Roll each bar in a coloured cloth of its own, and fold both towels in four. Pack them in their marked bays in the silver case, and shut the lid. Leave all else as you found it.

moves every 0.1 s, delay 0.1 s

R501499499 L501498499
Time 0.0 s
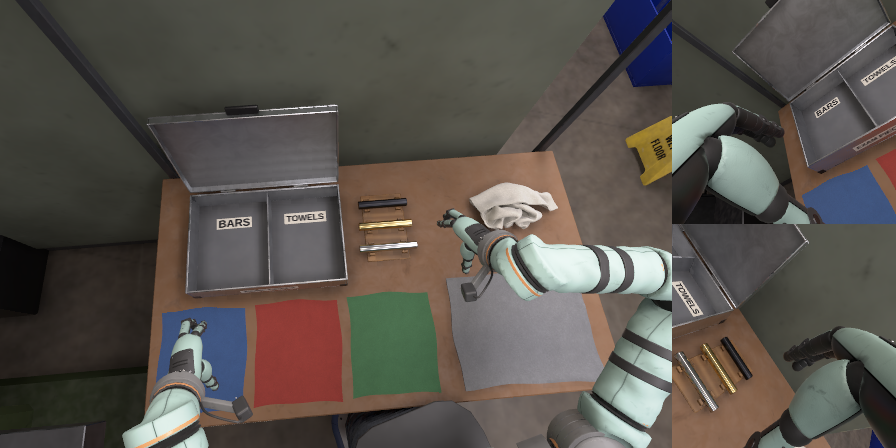C570 R558674303500600500466500594081t513490603i518589604m503590605e639648277 L450666253500600500535500406081t513510603i518411604m503410605e426659175

R500501500t500506501i500494501m500494500
R499505501500501500500t500511501i500489501m500488500 L501499499
R496512504500502500500t500511501i500488501m500488500
R493520507500503500500t500512500i500489500m500488500
R491529510500504500500t500503500i500499500m500499500
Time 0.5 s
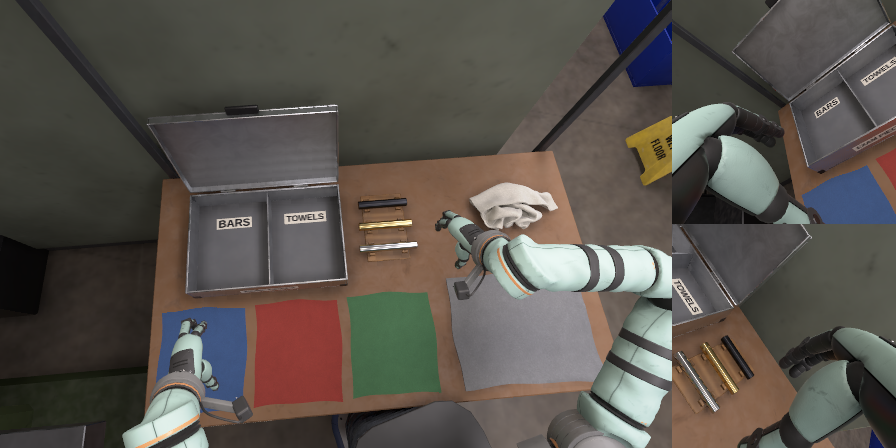C570 R557678304500600499468501595065t513500605i518577606m503578605e638649278 L450666253500600500535500406081t513510603i518411604m503410605e426659175

R489534512501504501500t501515500i500491500m500495500
R488536512501504501500t500504500i500497500m500496500
R488537512500505500500
R488537513500505500500t500505500i500497500m500497500
R488537513501505500500t500499500i500500499
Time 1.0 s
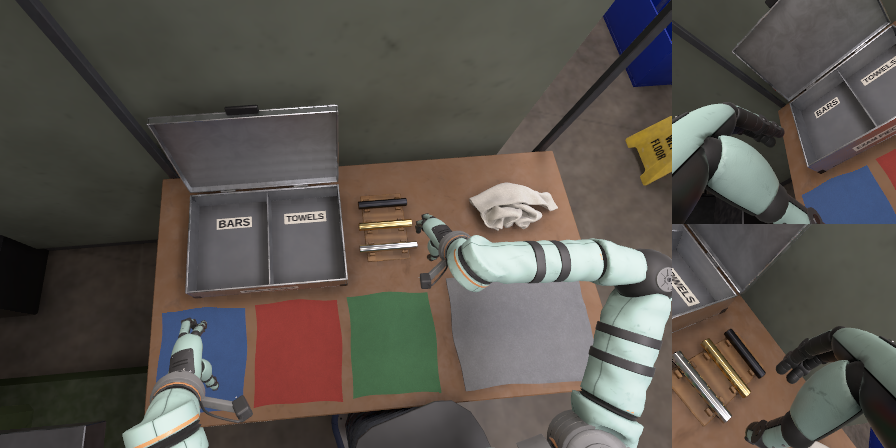C570 R551696311500600499475501597049t513509605i518571606m503572605e631657284 L450666253500600500535500406081t513510603i518411604m503410605e426659175

R488537512501505501500
R488537512500505501500i500501500
R489537513500505500500
R489537513501505500500
R489534512501504501500t500499500
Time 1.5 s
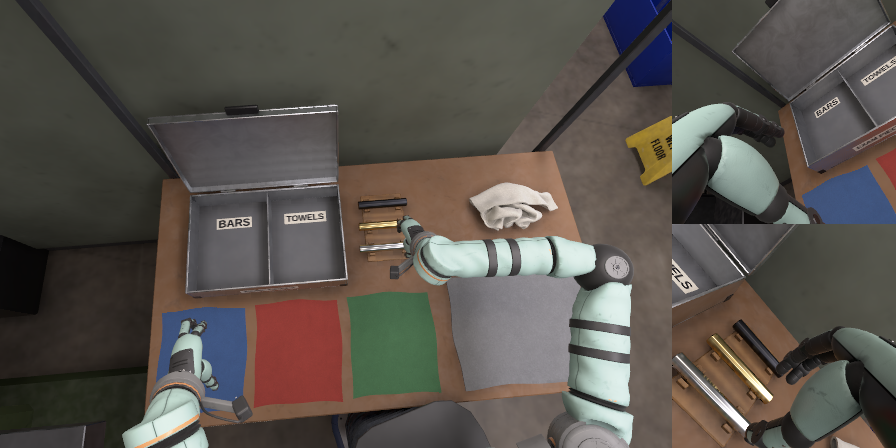C570 R543718318501600499484501599049t513509605i518571605m504571605e622668289 L450666253500600500535500406081t513510603i518411604m503410605e426659175

R490529510501503501500
R493522507501503500500e486511503
R497513505e492504501
R499505502501501501500
R500501500
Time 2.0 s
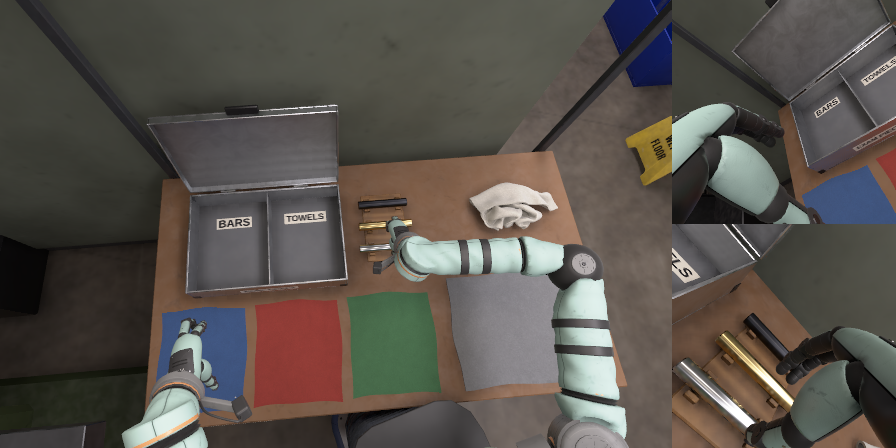C570 R538733324500600500491500600050t513508605i518570605m504571605e614675292 L450666253500600500535500406081t513510603i518411604m503410605e426659175

hold
hold
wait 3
R502497498
hold
R502498499
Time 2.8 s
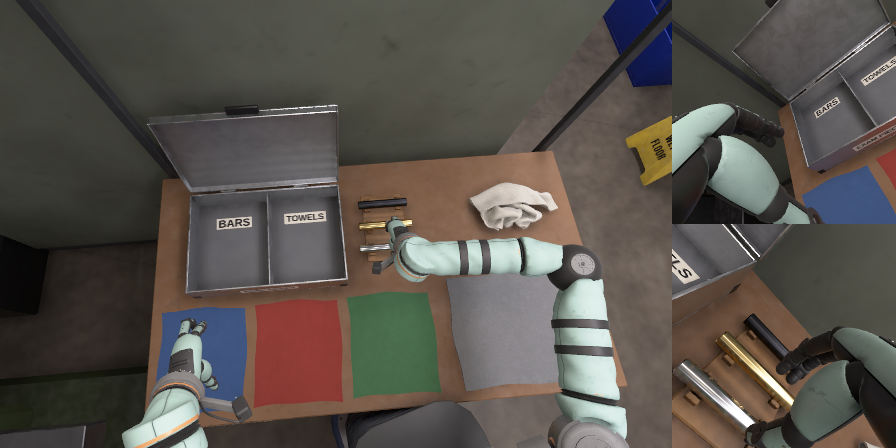C570 R538733324500600500491500600050t513508605i518570605m504571605e614675292 L450666253500600500535500406081t513510603i518411604m503410605e426659175

hold
hold
R501503500
R501508500
R501516502e496505501
R501524503e494507501
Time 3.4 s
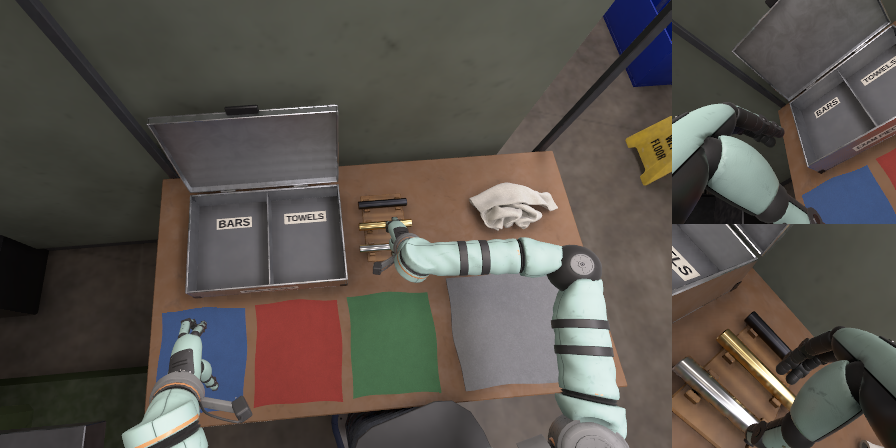C570 R538735324500600500491500600050t513508605i518570605m504571605e614676292 L450666253500600500535500406081t513510603i518411604m503410605e426659175

R501525503
R501522502
R502520500e494510501
R502516499500500500500e496504500
R501513499e495504500
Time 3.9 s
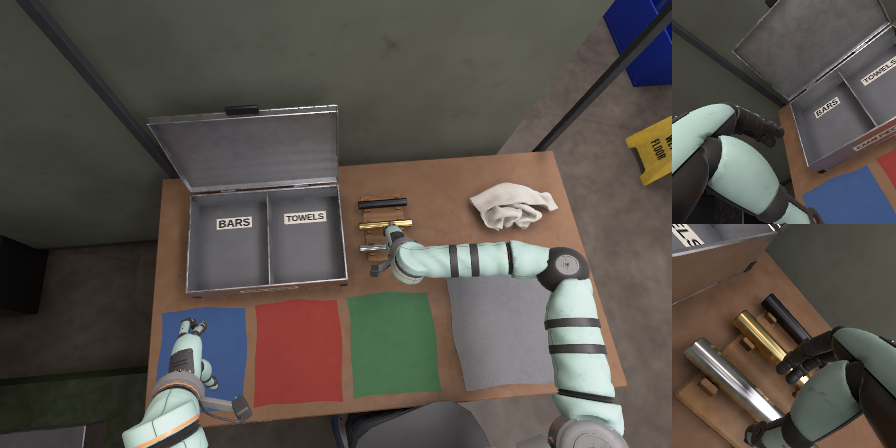C570 R538748326500600500491500600050t513508605i518570605m504571605e612681292 L450666253500600500535500406081t513510603i518411604m503410605e426659175

R501510499
R501507499
R501504500
hold
hold
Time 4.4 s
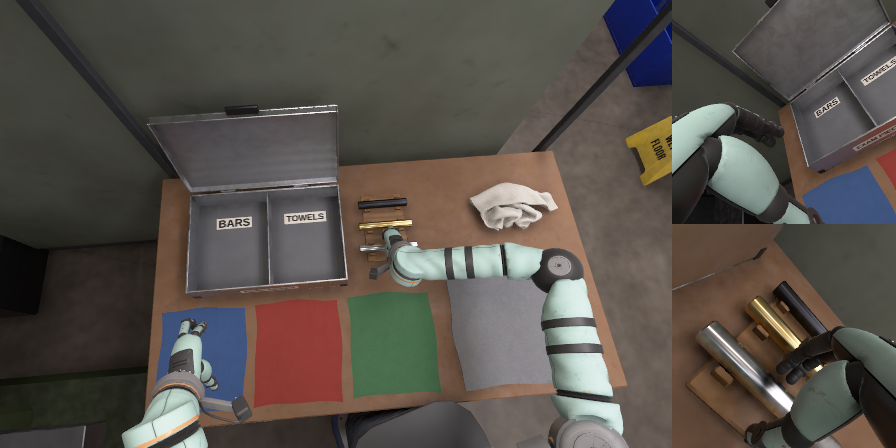C570 R538754326500600500491500600050t513508605i518570605m503571605e610683292 L450666253500600500535500406081t513510603i518411604m503410605e426659175

hold
Rt500504500i500495500m500495500
hold
Rt500504500m500495500
Rt500504500i500495500m500495500
Rt500504500i500495500m500495500
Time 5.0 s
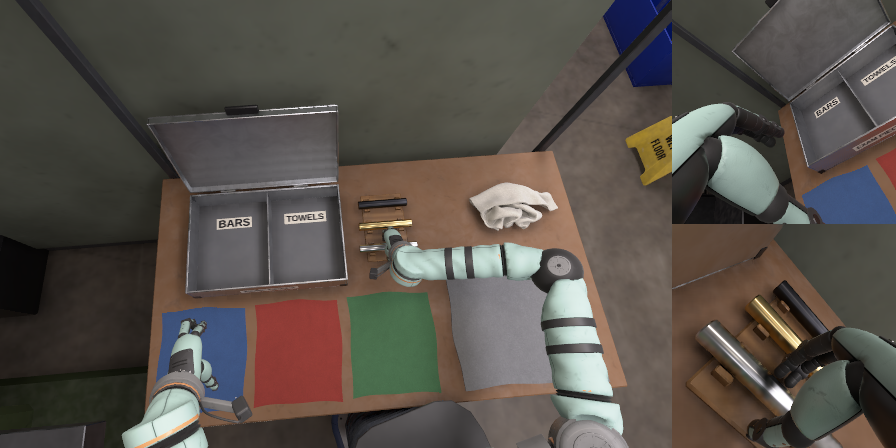C570 R538754326500600500491500600041t513512605i518566605m504566605e610683292 L450666253500600500535500406081t513510603i518411604m503410605e426659175

Rt500504500i500495500m500495500
Rt500504500i500494500m500495500
Rt500505500i500494500m500495500
Rt500505500i500494500m500495500
Rt500505500i500500499m500499500
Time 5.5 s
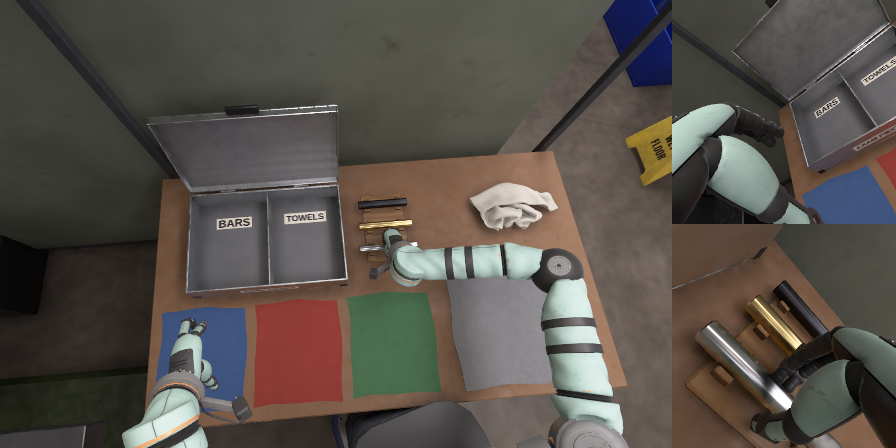C570 R538754326500600500491500600028t513518605i518558606m504559606e610683292 L450666253500600500535500406081t513510603i518411604m503410605e426659175

Rt500505500i500501500
Rt500505500
Rt499505500
Rt499505500
Rt500506500
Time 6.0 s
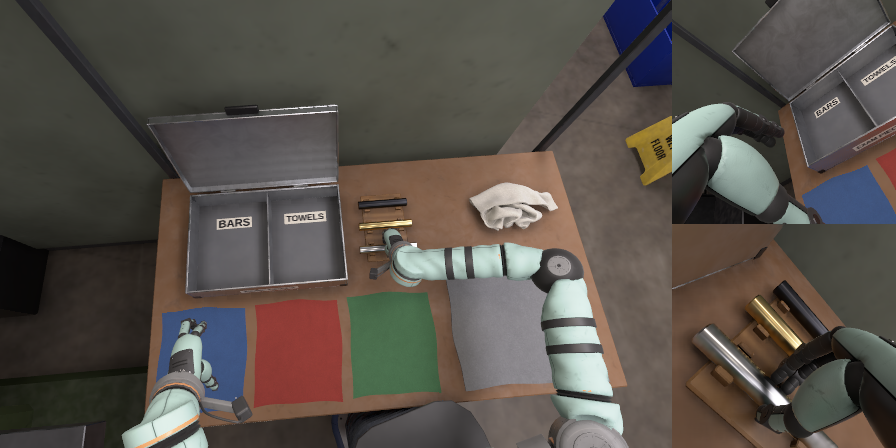C570 R538754326500600500491500600021t513525605i518559606m504558606e610683292 L450666253500600500535500406081t513510603i518411604m503410605e426659175

Rt500506500
Rt501506498i500495499m500497499
R501499499t502518493i500486496m500493498
Rt504528486i499479493m500489496
Rt504531483i499478491m500488495
Rt504531484
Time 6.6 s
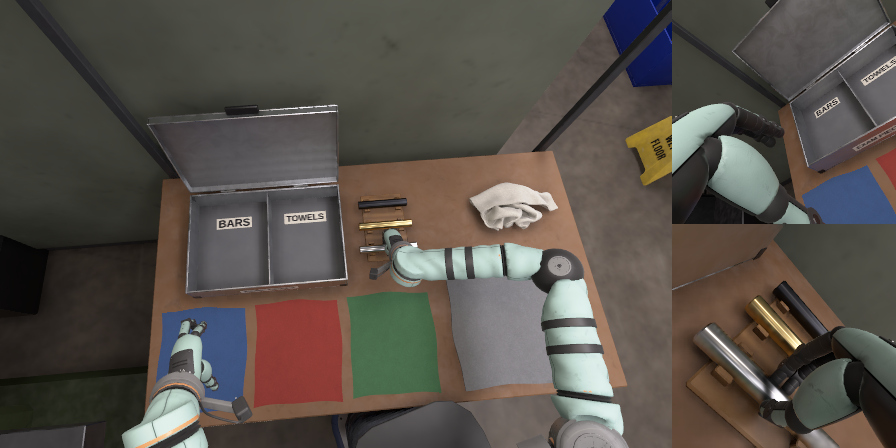C570 R538754326500600500491500600015t513529604i518556605m503557605e610683292 L450666253500600500535500406081t513510603i518411604m503410605e426659175

Rm501488496
hold
Ri499479492
hold
Rt502516494i499489497m500494498
R500502500t499500500i499500500m499500500
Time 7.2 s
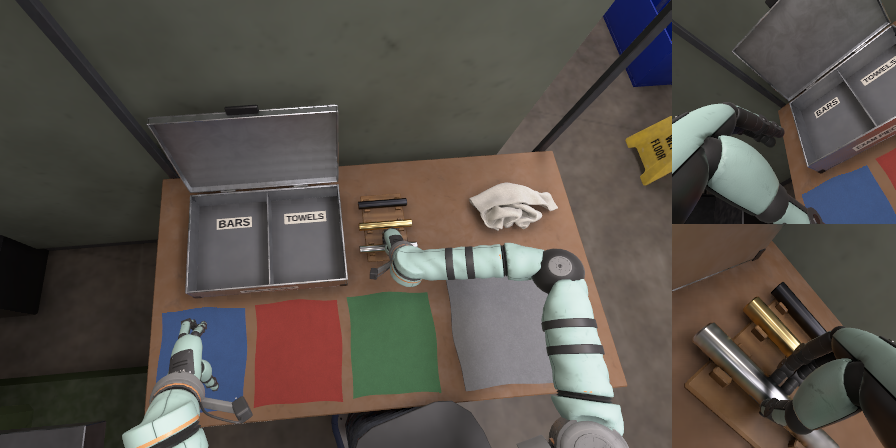C570 R538753326500600500491500600014t513530604i519556605m504556605e610683292 L450666253500600500535500406081t513510603i518411604m503410605e426659175

Rt500499500i499501500m500501500
Rt500499500i500502500m500502500
Rt500499500i500502500m500502500
R501500499t501498500i500502500m500502500
Rt501490500i500506500m500506500
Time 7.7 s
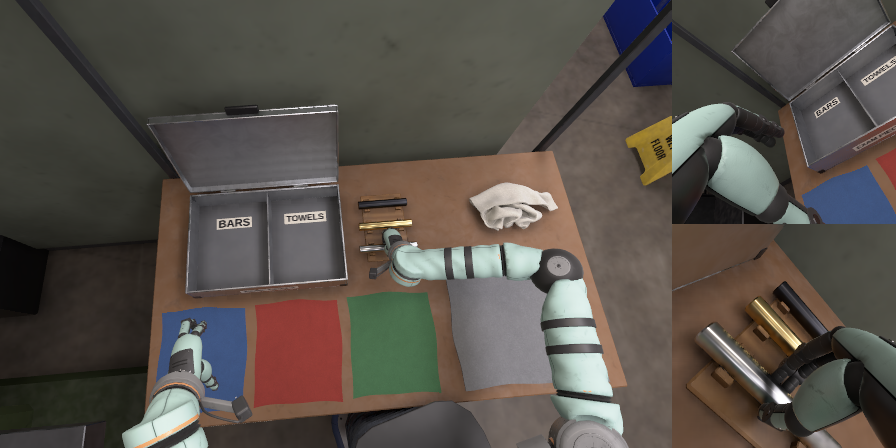C570 R538754326500600500491500600020t512526605i518559605m504559605e610683292 L450666253500600500535500406081t513510603i518411604m503410605e426659175

Rt501489500m500505500
Rt500492500i500503500m500502500
R501499499t500498500i500499500m500498500
R501500499i500497500
R501501499i500498500
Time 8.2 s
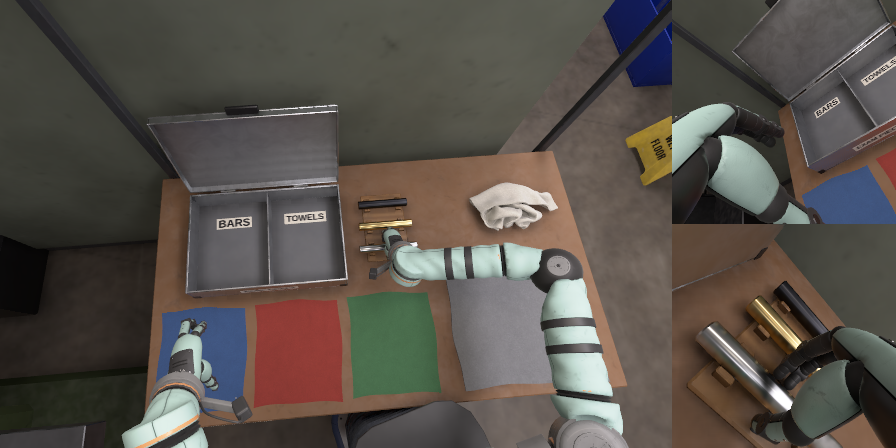C570 R538754326500600500491500600035t513516605i518564605m504563606e610683292 L450666253500600500535500406081t513510603i518411604m503410605e426659175

R501502500
R501501500
R501500499
hold
hold
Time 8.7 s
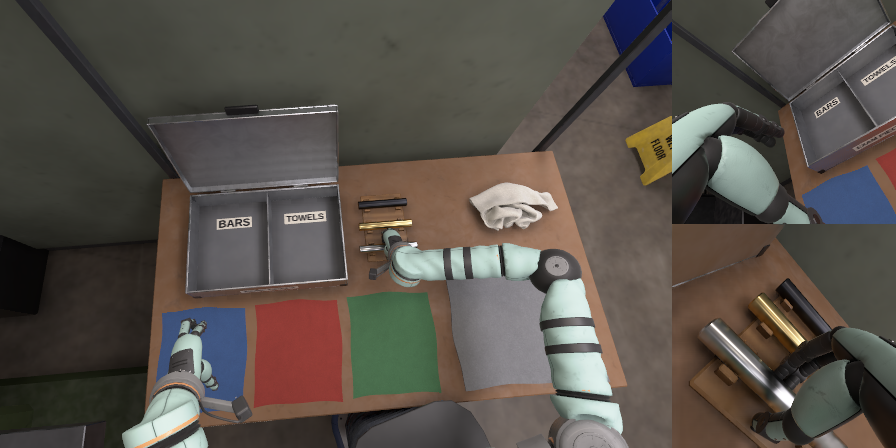C570 R538755326500600500491500600032t513517605i518562605m504561605e610684292 L450666253500600500535500406081t513510603i518411604m503410605e426659175

Rt500502500i500497500m500497500
Rt500505500i500494500m500494500
hold
Rt500505500i500494500m500494500
Rt500505500i500499500m500500499
Rt500505500
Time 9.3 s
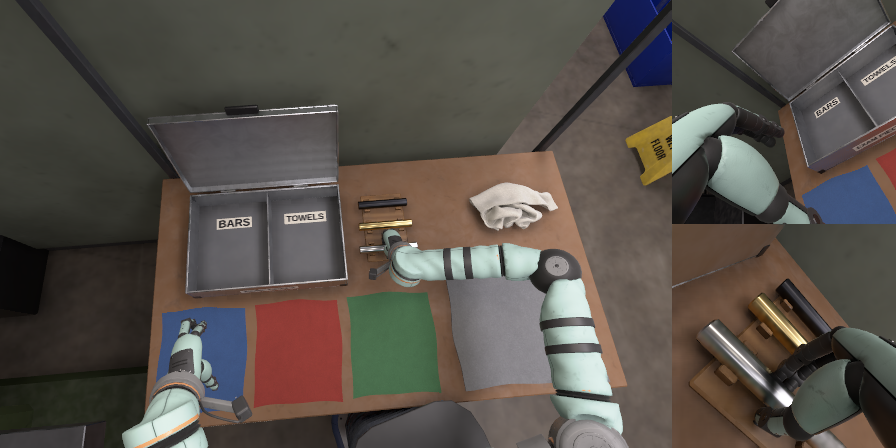C570 R538755326500600500491500600021t513522605i518556606m504556606e610684292 L450666253500600500535500406081t513510603i518411604m503410605e426659175

Rt500505500
Rt500506500
Rt500505499i500495499m500499500
Rt501517494i499486496m500494498
Rt503527487i499479492m500490496
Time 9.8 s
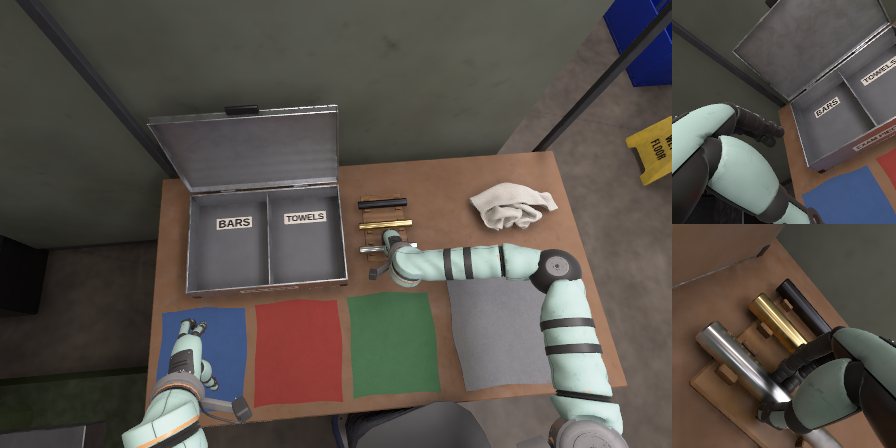C570 R538755326500600500491500600019t513526605i518557606m504558605e610684292 L450666253500600500535500406081t513510603i518411604m503410605e426659175

Rt504532484i499477491m500489496
hold
Ri499477491
hold
hold
hold
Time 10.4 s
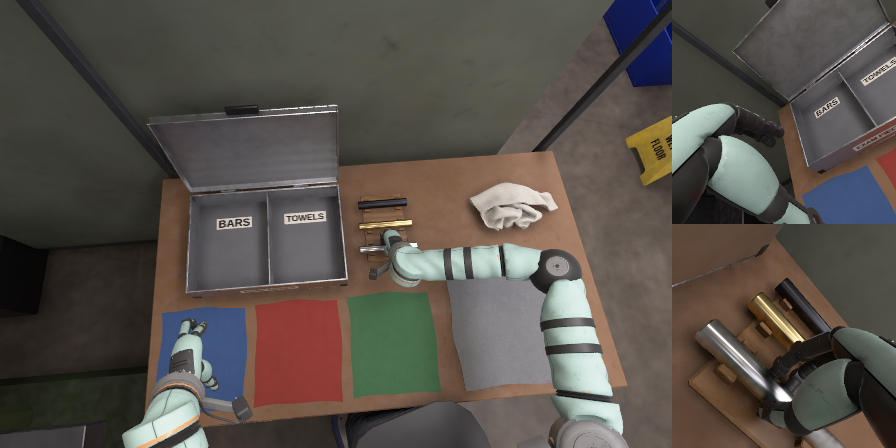C570 R538755326500600500491500600016t514527604i525555605m503556604e610684292 L450666253500600500535500406081t513510603i518411604m503410605e426659175

hold
hold
R500497498t503532484i490477490
R500494498
R500489498
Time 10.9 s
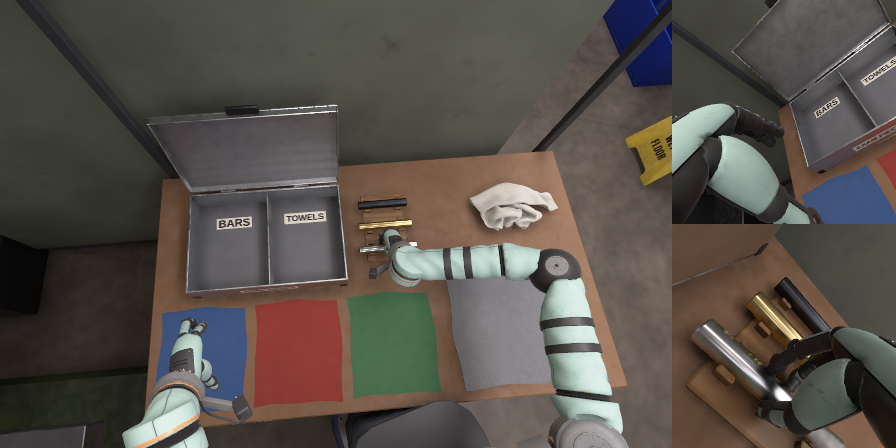C570 R538755326500600500492500600016t515527605i527554605m503556604e610684292 L450666253500600500535500406081t513510603i518411604m503410605e426659175

R501485499
R501481499i500477491m501489496
R501477498
R500470495500498500500
R498465492500495500500t503531484m501492497
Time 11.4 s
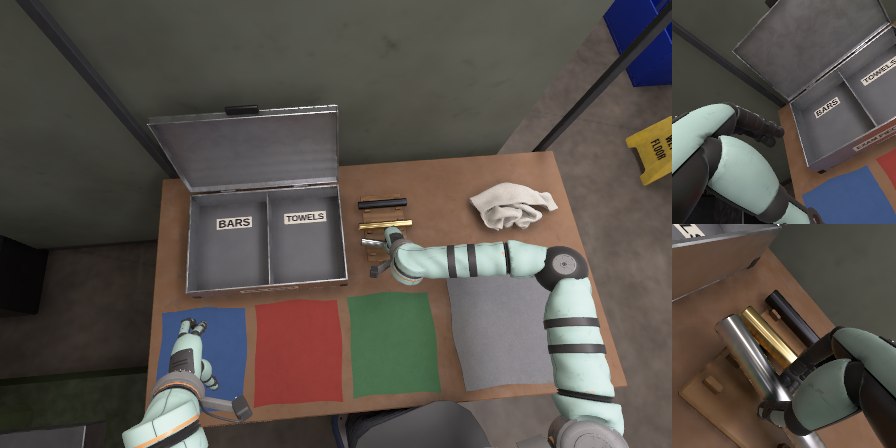C570 R538748326500600500491500600015t515527604i512556605m503554604e611679292 L450666253500600500535500406081t513510603i518411604m503410605e426659175

R497463491500494500500
R497466491500494500500
R498474493500496500500t500530485i504477491
R499483496500498500500
R500491498
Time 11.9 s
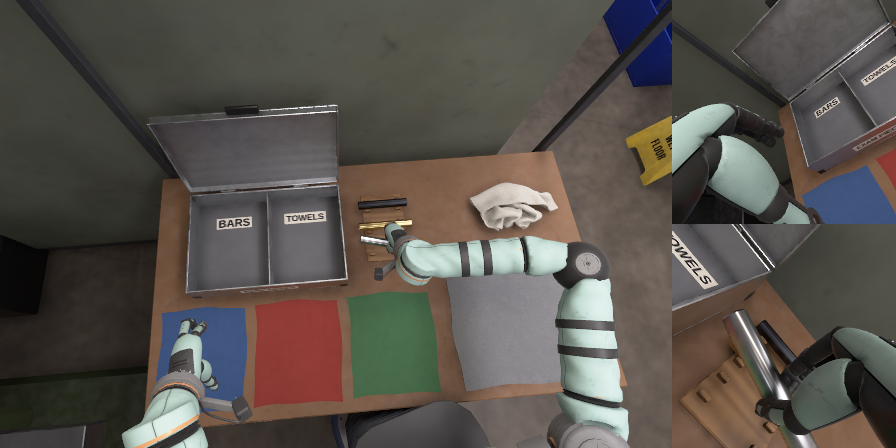C570 R537733322500600500482500598015t516528604i513556605m503555604e614669291 L450666253500600500535500406081t513510603i518411604m503410605e426659175

hold
hold
Rt499530484i504476490
B499500500
B494503496
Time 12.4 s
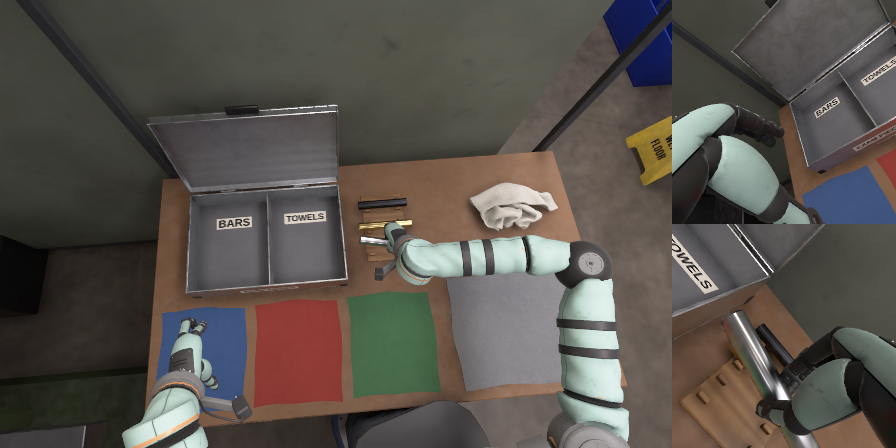C570 R536730321500600500481500598015t515528604i515556605m504555605e614668291 L450666253500600500535500406081t513510603i518411604m503410605e426659175

Ri496479491m500489495 B483507489
Rt507531485i494483493m499487495 B472512481
B462516474
Rt512530485i499482492m500486494 B453520469
B447523465
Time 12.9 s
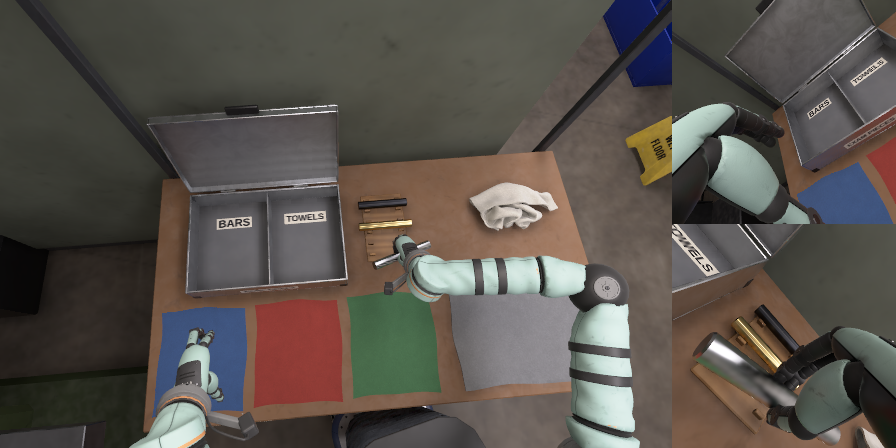C570 R544731310500600500486500599015t505528603i517553605m503558605e620668275 L454666247500600500530500404081t513510603i518411604m503410605e425658169

B444524463
B444524462
Rt510531485i497481492 B446524463
B451522467
B458518472
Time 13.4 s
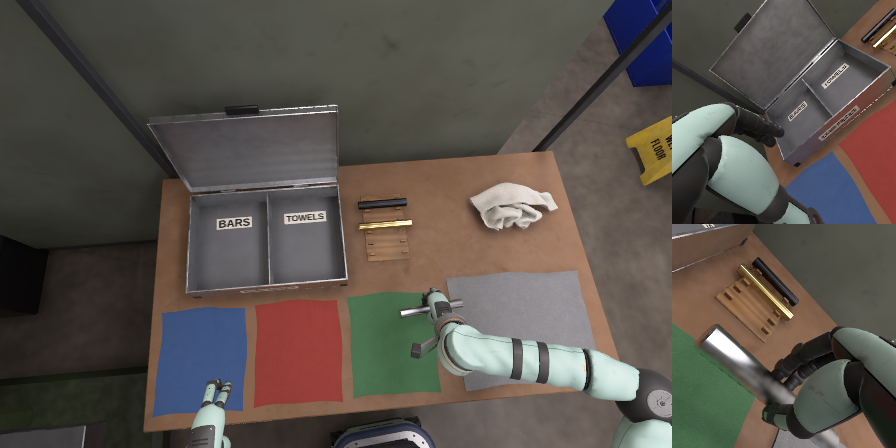C570 R559730278500600500500500600015t509527604i520553605m504557605e629668233 L461666227500600500516500401081t513510603i518411604m503410605e422659156

B467513478
B478509486
Rt508532484i496480491m500489495 B490504494
hold
hold
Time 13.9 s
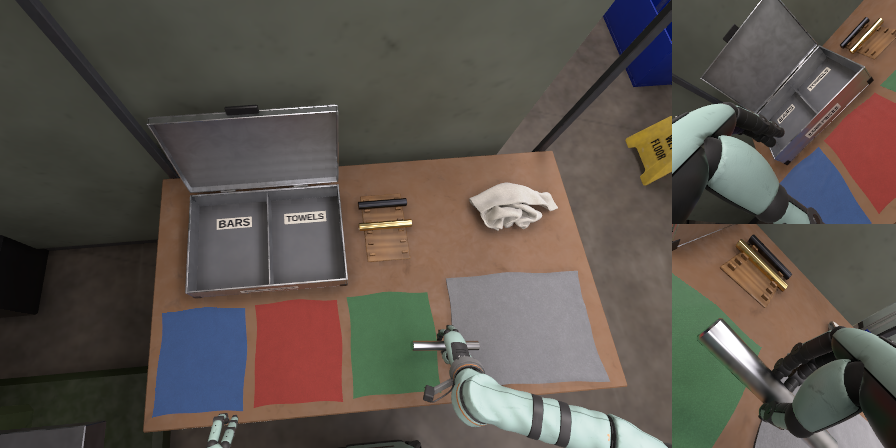C570 R564730260500600501507499600015t512527604i520554605m504556605e631669211 L463666217500600500509500400081t513510603i518411604m503410605e420659150

hold
hold
hold
hold
hold
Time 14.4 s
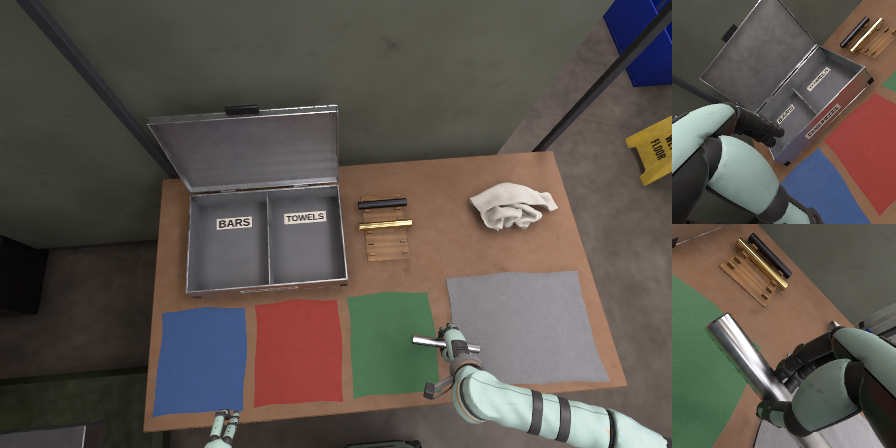C570 R565730261500600500508500600015t514527604i519555605m504555604e632668211 L464666218500600500509500400081t513510603i518411604m503410605e419659149

hold
R499498499 L503503500500501500500t500496501i500504501m500504500
R497499497500499500500 L506508498500502500500t500490501i500510501m500510500
R493501495500498499500 L510516498499504500500t500489501i500512501m500512500
R489503493500497498500 L515526500499506500500t500487500i500512500m500512500
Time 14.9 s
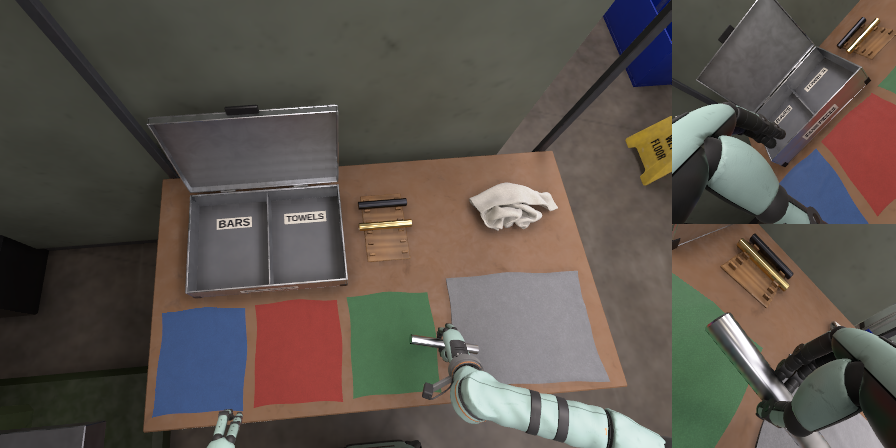C570 R564731261500600500507500600015t514527604i519555605m504555604e631668211 L465668218500600500507500400079t513507604i518416605m503414605e419659149

R485504493500496498500 L518534501498507500500t500489500i500511500m500512500
R484506494500495499500 L520539501498508500500t500489500i500511500m500512500
R483506493501495499500 L522540502498509500500t500495500i500503500m500502500
R483506492501496498500 L522540501498509500500t501484498i500509499m500505499
R484506492500496498500 L522540501498508500500t500497500i500502500m500503500
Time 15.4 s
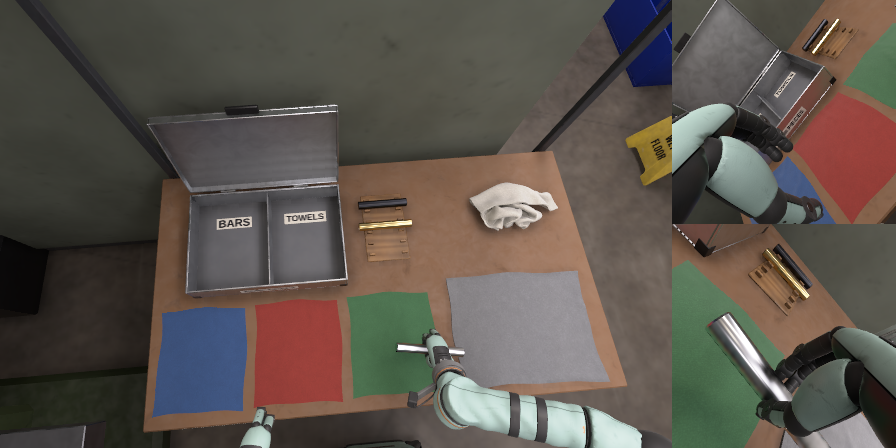C570 R556735258503600500499500600015t514527604i519555605m504555604e624670214 L474688219499600496493496400046t513490605i518432606m503431605e418666152

R484506492500495499500 L522540501498508500500t500490499i500508499m500506499
R483507493500495499500 L522540501498509500500t499504500i500499500m500502500
R484509493500495498500 L521540501498509500500e506531519
R486512494500496498500 L519538502498510501500e507533518
R487515494500497498500 L518535502497511501500
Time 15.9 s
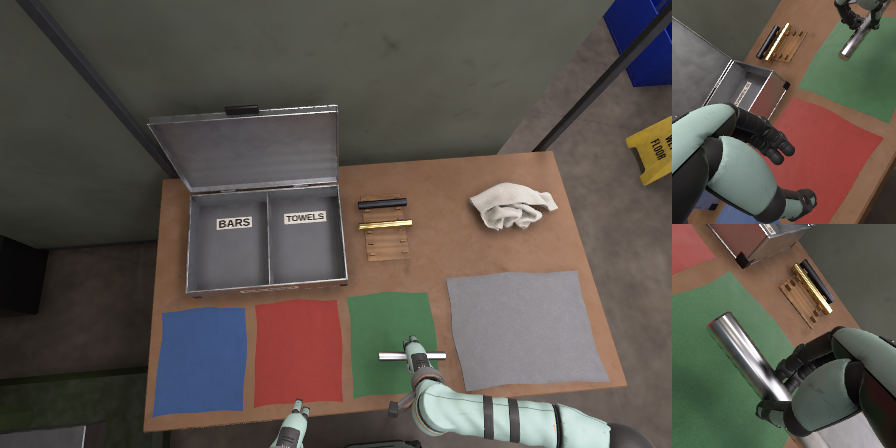C570 R546741254507600501490500600015t515527604i519555605m504555604e616673216 L486711221498600492477491403036t513484604i518436605m504435605e420679161

R489517495501498498500i498478491m500491497 L516529502497511501500i500499500
R492515496501498499500 L513524502498509501500
R495509497500499499500e489505501 L509516501499506500500
R498505498500499499500e492498500 L506508500499504500500
R499501498e495498500 L503502499
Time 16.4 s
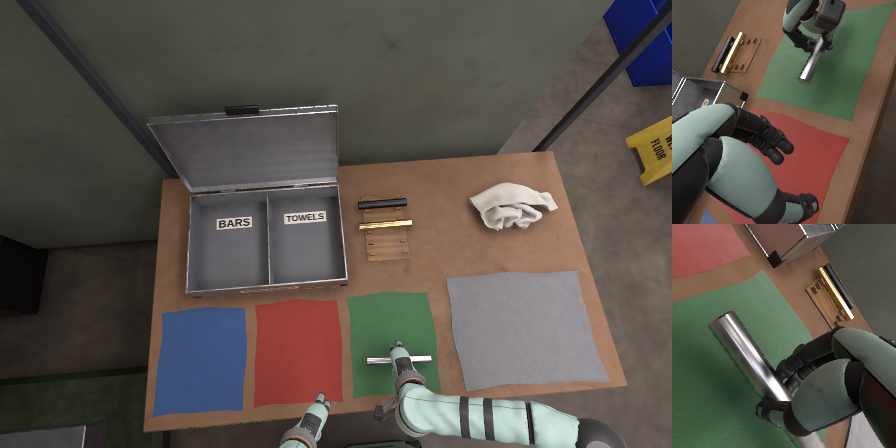C570 R540750253510599501486500599015t515527604i519555605m504555605e608678217 L493727222494599487460486409039t512487604i518435605m504435605e424692168

L502499499
hold
Rt503531484m500491496
hold
hold
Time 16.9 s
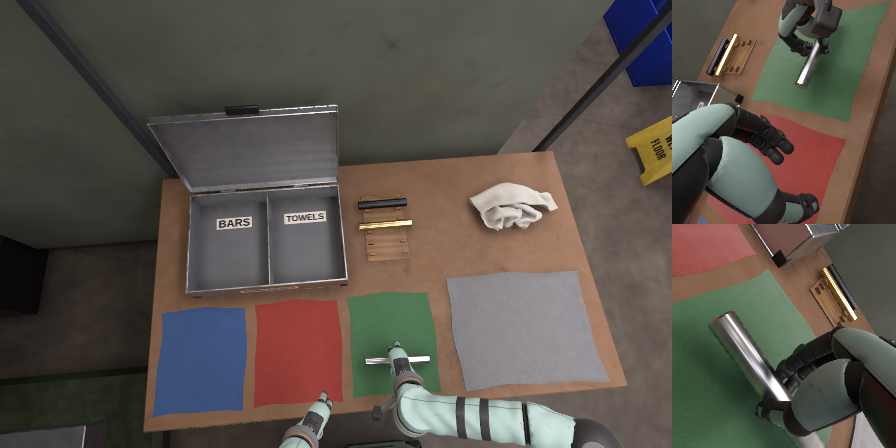C570 R540751252511599501486500599015t515527604i518555605m504555605e607677217 L493728223494599487459486410040t512487604i518434605m504435605e424693168

L501498498
L502497497
hold
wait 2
R501498499
R501500498
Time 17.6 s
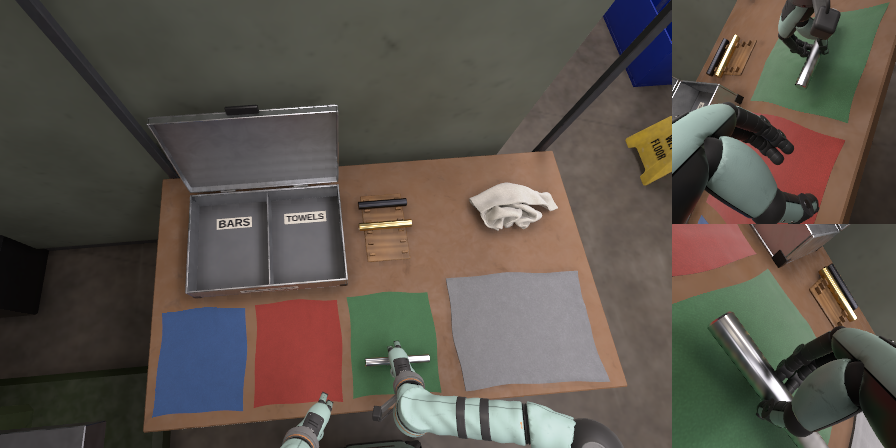C570 R540751252511599501486500599015t514527604i518555605m504555605e607677217 L494728222494599487459486410040t512487604i518434605m504435605e424693168

R501502498500499501500
R500503497
R500504497
R501504498500500501500
R501502498500499501500
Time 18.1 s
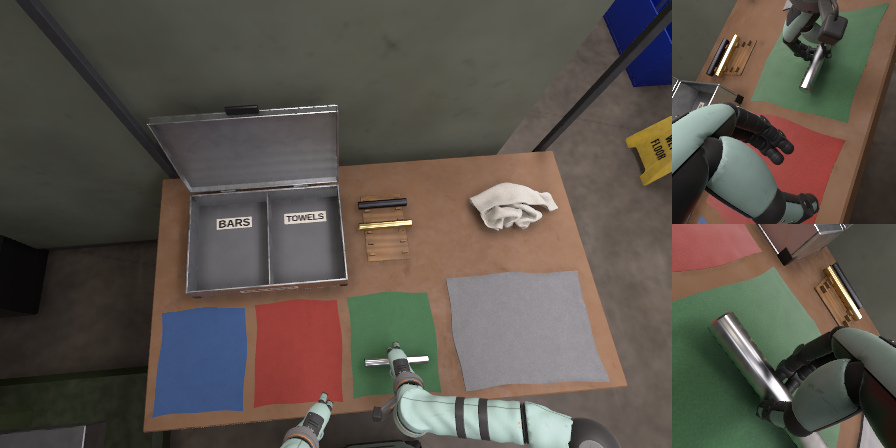C570 R540754252510600501485500599015t514527604i518555605m504555605e607679217 L494728222494599487459486410040t512487604i518434605m504435605e424693168

R500500498
R500499498
hold
R501497499
hold
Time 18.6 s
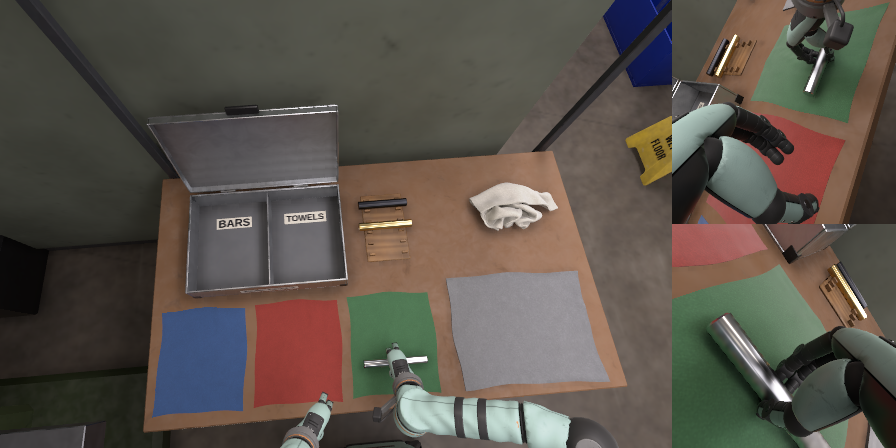C570 R539756251509600501484500599015t514527604i518555605m504555605e607681217 L494728222494599487459486410040t512487604i518434605m504435605e424693168

hold
R501498499t502524490i498483494m500493497
Rt500509497i499494498m500498499
Rt500499500i501500500m500501500
Rt500499500i501501500m500501500
Rt500499500i501501500m500502500
Rt500499500i500502500m500502500
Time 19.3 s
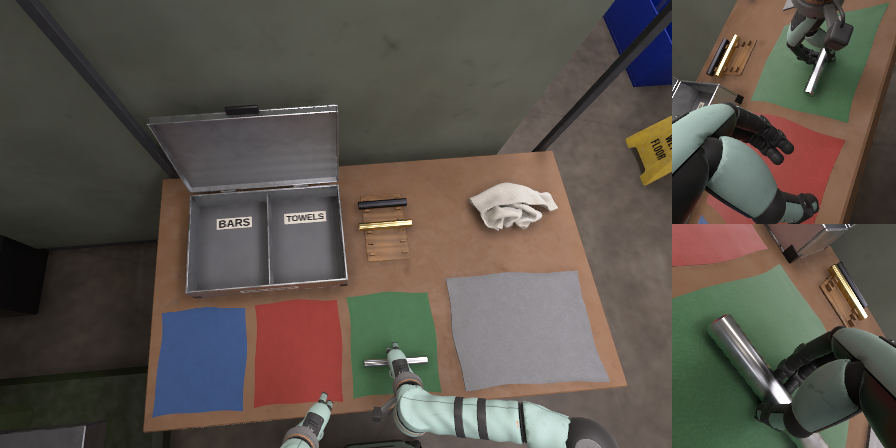C570 R540756252509600501484500599019t514525605i518557606m503556605e607681217 L494728222494599487459486410040t512487604i518434605m504435605e424693168

Rt500494500i500505500m500506500 L501498499
R501499499t500489499i499509499m500508500
Rt499491499i499506499m500505500
Rt499495500i499502500
hold
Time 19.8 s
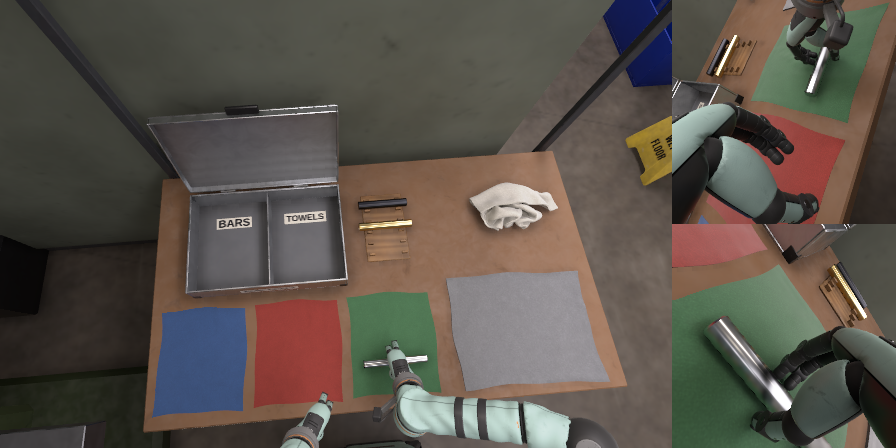C570 R539756252509600501484500599036t514516604i518565605m503564605e607681217 L494728222494599487459486410040t512487604i518434605m504435605e424692168

hold
R502499499500501503500t500506500i500495500m500495500
R502499500500502506500i500495500
Rt500506500i500494500
Rt500504500i500494500m500495500
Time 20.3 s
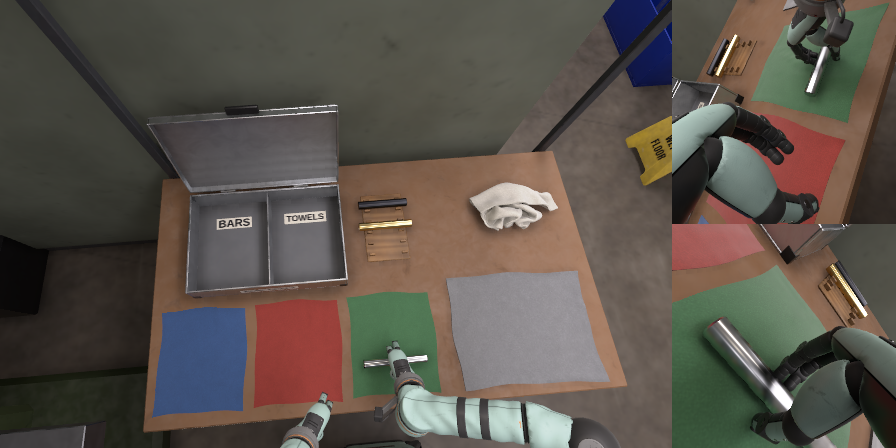C570 R539756252505600501485500599030t513518604i518561605m503561605e609682217 L494728222494599487459486410040t512487604i518434605m504435605e424692168

Rt500504500i500494500m500495500
Rt499504500i500498500
Rt499504500i500500499m500495500
Rt500499500i500501500m500495500
Rt500503499i500496499m500499499
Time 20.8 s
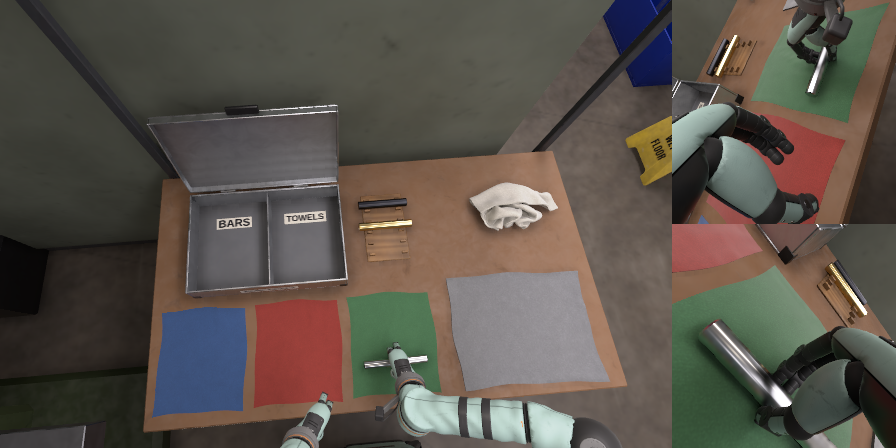C570 R539756252504600501486500599020t513523605i518556605m503555605e609682217 L494728222494599487459486410040t512487604i518434605m504435605e424692168

R501497500t501510497i500492498m500498498
R501495500t501516495i500489497m500497498
R501493501t501517495i500489497m500496499
R500494503
R499495506
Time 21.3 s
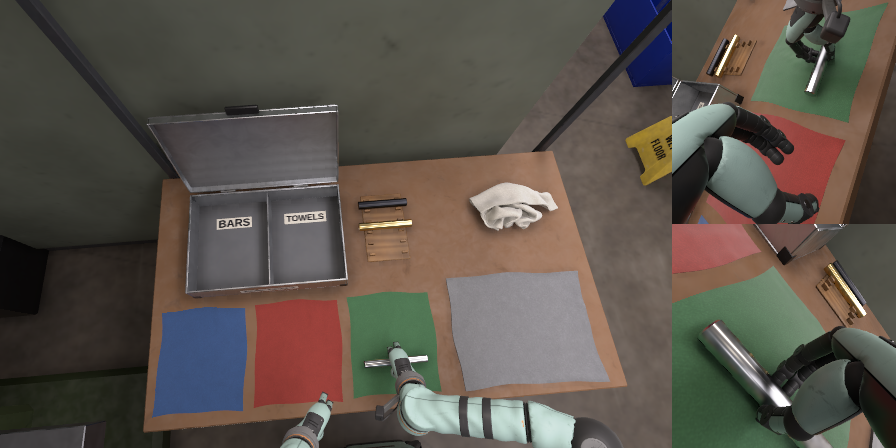C570 R540755252504600501486500599017t513524604i518554605m503554605e609681217 L494728222494599487459486410040t512487604i518434605m504435605e424692168

R499496507m500495498
R499495508500500501500
R499495508
R499497507
R500500504
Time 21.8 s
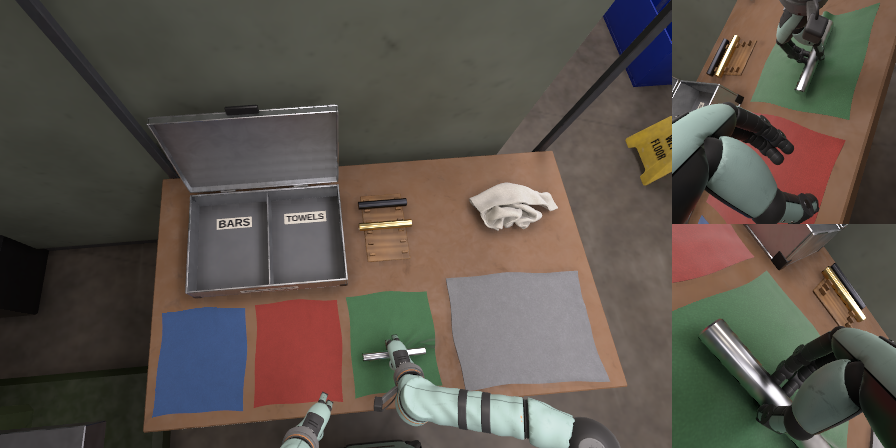C570 R539754257503600500486500599017t513524604i518554605m503554605e608682217 L494728222494599487459486410040t512487604i518434605m504435605e424692168

R501501501
R501501500
R500500499
hold
R501499499
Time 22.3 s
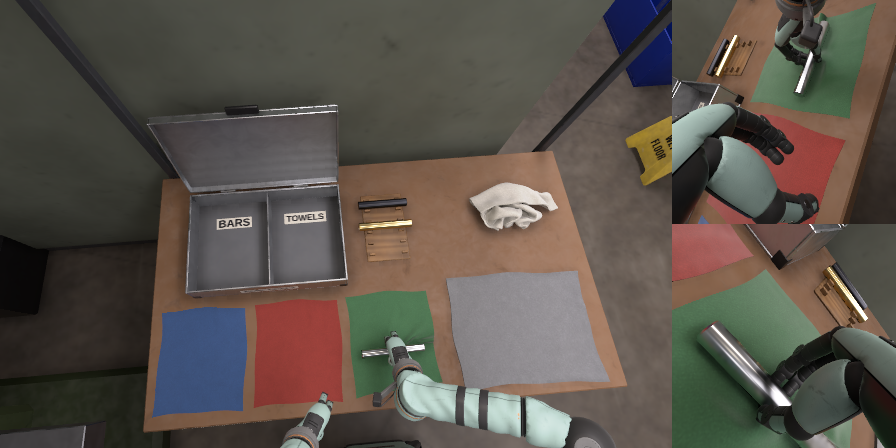C570 R538756258503600501486500599017t512524604i518554605m503554605e607683217 L494728222494599487459486410040t512487604i518434605m504435605e424692168

hold
hold
R501500499t501508498i499494498m500498499
Rt499500500i500499500m500499500
Rt500499500i500501500m500501500
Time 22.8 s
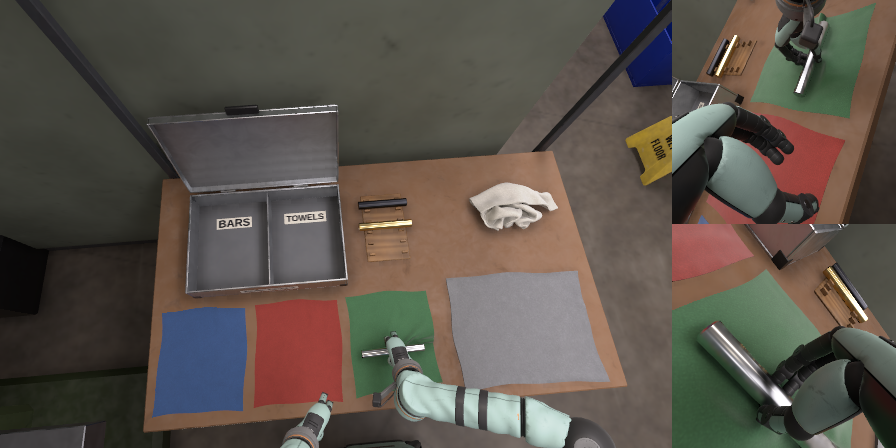C570 R538756258503600501486500599018t512524604i518554605m503554605e607683217 L494728222494599487459486410040t512487604i518434605m504435605e424692168

Rt500499500i500502500m500502500
Rt500498500i500503500m500503500
Rt500498500i500503500m500503500
Rt500495500i500505500m500505500
Rt500496500
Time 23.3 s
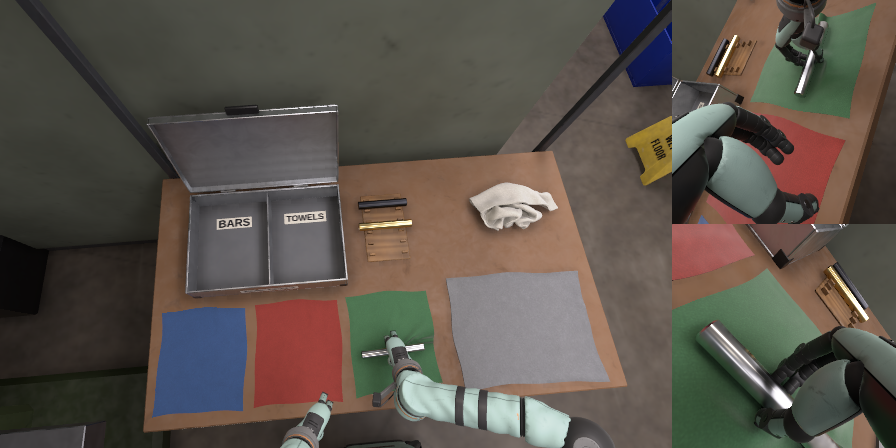C570 R538756258503600501486500599024t512521604i518557605m503557605e607683217 L494728222494599487459486410040t512487604i518434605m504435605e424693168

hold
hold
Rt501500500
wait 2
R501496499 L503500500501500500500t500496500i500504500m500504500
R501494499 L504502501t501492500i500505500m500502500
R501490499500500501500 L507504503501499499500t500498500i500502500
